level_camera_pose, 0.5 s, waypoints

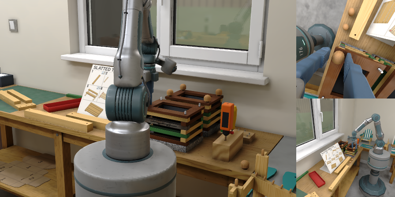R 0 462 1625, 0 100 -1, 47 1 88, 43. Base. Camera 647, 0 27 96, 100 0 0
R500616656500600499547501588043 B500500500

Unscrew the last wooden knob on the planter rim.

R501615653500600499597500524019 B500499500
